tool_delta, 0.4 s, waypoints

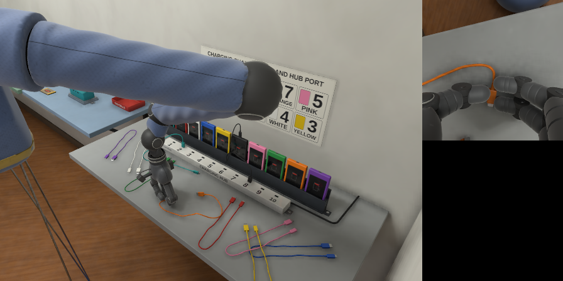R -158 806 844, 11 99 -2, -55 7 83, 4, tips 0 -15 159, 15 10 160, -15 13 160. Base. Camera 1661, 0 54 84, 100 -1 0

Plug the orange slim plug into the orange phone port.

R500501501499501500501t500499500i500501500m500501500 B500500500
